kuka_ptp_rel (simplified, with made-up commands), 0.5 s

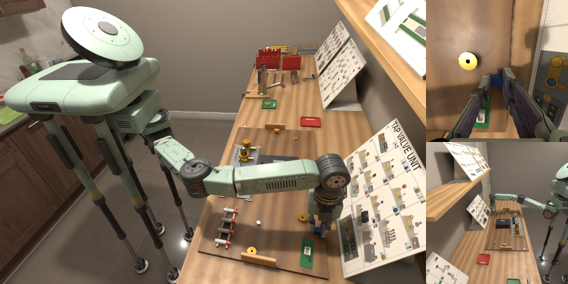R joints 48 98 -86 57 -85 98 -80, 846 -219 32, 0 0 -100, 100 -1 0, 19. Torso joints 612. Base. Camera 723 -694 727, -28 75 -60, 96 26 -12

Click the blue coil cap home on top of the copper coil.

PTP_REL {A1 5.69, A2 5.58, A3 5.36, A4 15.82, A5 6.05, A6 4.99, A7 11.91}
GRIP(9.5)
